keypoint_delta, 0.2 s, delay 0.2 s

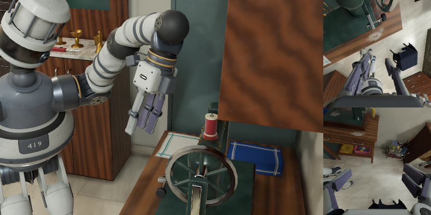R -587 383 608, 65 73 -21, -19 -11 -98, 120. L -43 373 734, -29 96 -4, -59 -21 -78, 42. Camera 1439, 1 41 91, 100 -2 0

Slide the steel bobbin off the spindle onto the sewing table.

R500500500 L473502499567514473557504482
